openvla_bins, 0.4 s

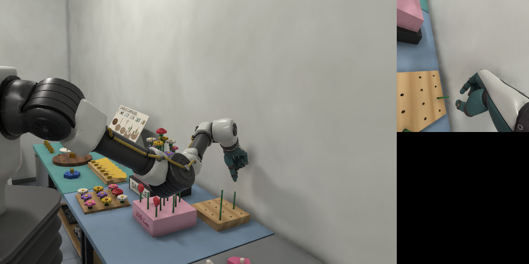R 137 165 1232, 19 97 15, 24 -20 95, 7, tips 15 31 124, 15 62 125, 7 44 74, -10 40 66, -21 39 59. Base. Camera 587, 5 -97 -22

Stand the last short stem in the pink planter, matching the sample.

130 128 129 128 128 128 18 128 128 128 128 128 128 128 128 128 128 128 128 128 128 128 128 128 128
